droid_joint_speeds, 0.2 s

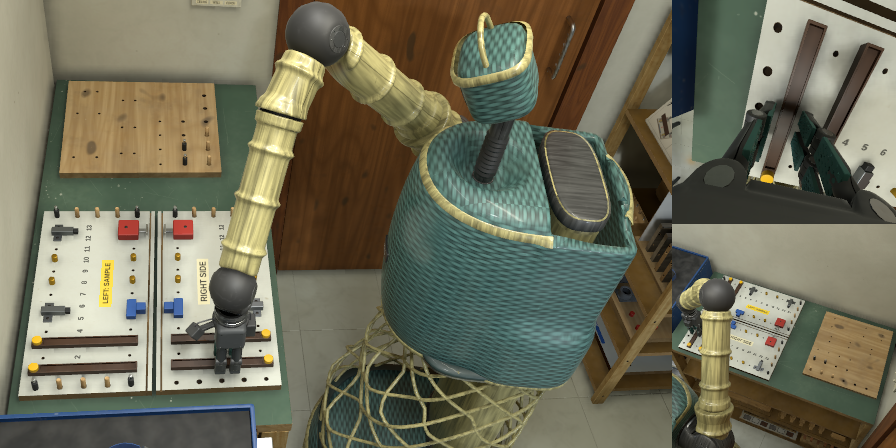R joints 139 -15 49 108 -36 -40 67, 516 247 45, 1 -1 -100, 15 -99 1, 32. Torso joints 578. Base. Camera 479 1203 1472, -9 -69 -72, -99 -1 14

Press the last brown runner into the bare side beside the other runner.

[0.03, 0.02, 0.03, 0.00, 0.03, -0.04, -0.02, 0.71, 0.000, 0.000, 0.000, 0.00]
